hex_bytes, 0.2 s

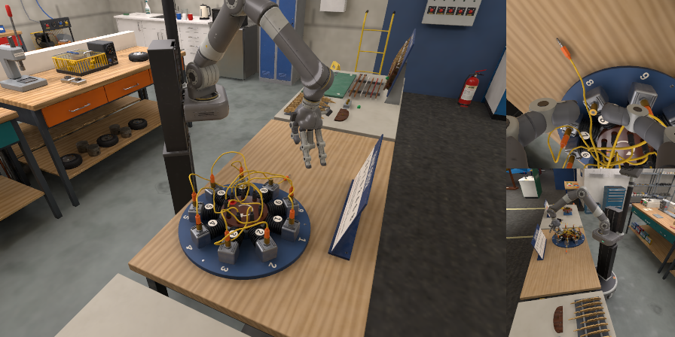R 175 567 1002, -11 99 12, 35 16 -93, 23, tips 0 -24 158, 30 124 157, 0 22 160, -30 124 158. Base. Camera 1644, 0 56 83, 100 0 0

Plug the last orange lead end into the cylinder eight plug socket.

8326AC99C7037FA4EDD88800800800800800800800800800800800800800800800
